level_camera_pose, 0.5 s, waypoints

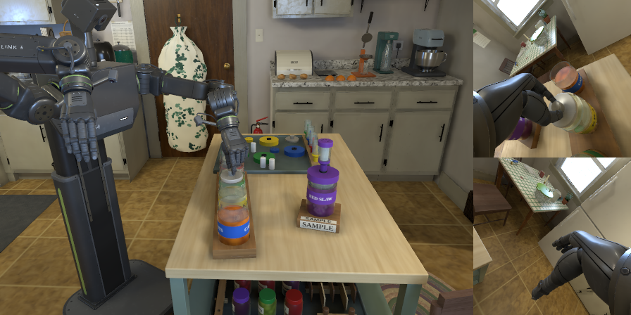R -313 262 687, 0 100 0, 32 0 -95, 81, tips 13 -10 103, 18 89 104, 3 90 105, -11 90 102, -24 88 86. L -23 419 891, 1 100 0, -37 0 93, 9, tips 13 -23 104, 13 -51 105, 5 -38 53, -8 -35 48, -18 -34 43. Base. Camera 1447, -1 39 92, 100 2 0
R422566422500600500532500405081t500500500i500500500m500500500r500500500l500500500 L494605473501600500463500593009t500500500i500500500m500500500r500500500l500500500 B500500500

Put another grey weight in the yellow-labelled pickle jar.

R422565422500600500532500405081 L494608472501600500463500593000t501482494i503517493
